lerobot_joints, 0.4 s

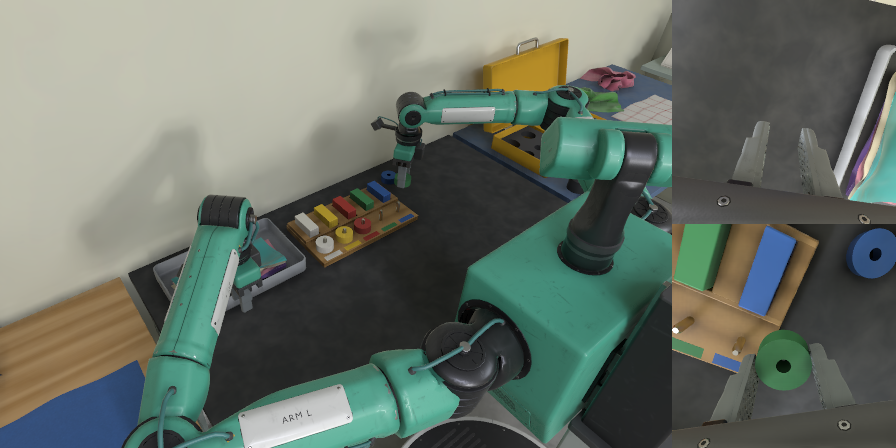R joints 99 38 -97 92 96 -88 20, 636 -193 946, 1 -1 -100, 55 -84 1, 44. L joints 98 76 -81 119 -80 103 -46, 460 400 1015, 1 0 -100, 100 0 1, 26. Torso joints 555. Base. Camera -149 629 1748, 60 -45 -65, -60 -80 0
{"right_j1.pos": 98.7, "right_j2.pos": 37.8, "right_j3.pos": -96.5, "right_j4.pos": 92.0, "right_j5.pos": 96.2, "right_j6.pos": -88.4, "right_j7.pos": 20.4, "right_grip.pos": 40, "left_j1.pos": 98.2, "left_j2.pos": 76.4, "left_j3.pos": -81.1, "left_j4.pos": 119.0, "left_j5.pos": -80.3, "left_j6.pos": 103.1, "left_j7.pos": -46.4, "left_grip.pos": 24, "t1.pos": 555.1, "forward.pos": 0.0, "left.pos": 0.0, "turn_left.pos": 0.0}

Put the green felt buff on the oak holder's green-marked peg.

{"right_j1.pos": 98.0, "right_j2.pos": 32.8, "right_j3.pos": -96.2, "right_j4.pos": 94.0, "right_j5.pos": 96.2, "right_j6.pos": -87.2, "right_j7.pos": 21.2, "right_grip.pos": 39, "left_j1.pos": 97.9, "left_j2.pos": 76.6, "left_j3.pos": -81.3, "left_j4.pos": 119.2, "left_j5.pos": -80.6, "left_j6.pos": 102.7, "left_j7.pos": -46.5, "left_grip.pos": 24, "t1.pos": 558.1, "forward.pos": 0.0, "left.pos": 0.0, "turn_left.pos": 0.0}
